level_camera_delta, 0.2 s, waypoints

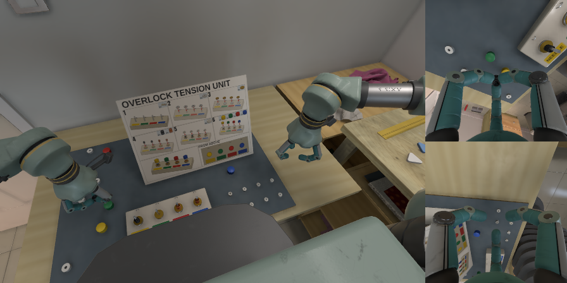R 254 521 359, 0 100 0, -11 0 -99, 36, tips 0 -26 132, 23 13 133, -23 13 133. L -332 549 222, 0 100 0, 98 0 -20, 9, tips 0 13 132, 11 -6 132, -11 -6 132. Base. Head -18 51. Camera 657, 0 78 62, 100 0 0

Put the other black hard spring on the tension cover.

Rt500500500i500499500m500500500 L568500491500500500491t500496498i494504496m506502497 B500500500
